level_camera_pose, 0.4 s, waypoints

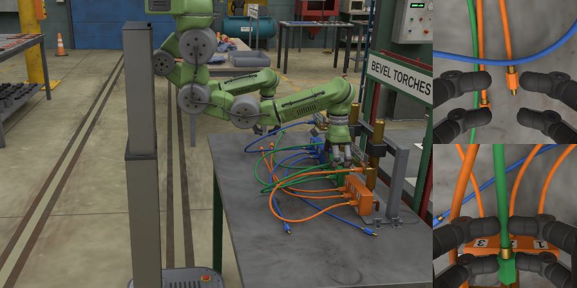R 403 584 1325, 3 100 -8, -10 9 99, 3, tips 19 -10 129, 18 9 129, -18 15 130, -18 -12 127. L 223 647 1817, 0 100 4, -99 0 13, 22, tips 19 19 130, 18 -19 131, -18 -19 131, -18 19 131. Base. Camera 738, 0 36 93, 100 -1 0
R601646581503600492490509599003t500500500i500500500m500500500r500500500 L556662704500600504401500513022t500500500i500500500m500500500r500500500 B500500500

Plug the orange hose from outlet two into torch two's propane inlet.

R601646581504600492491509599000t500514490i500477484m500478485r500521487 L554676706500600505400500492022t500501500
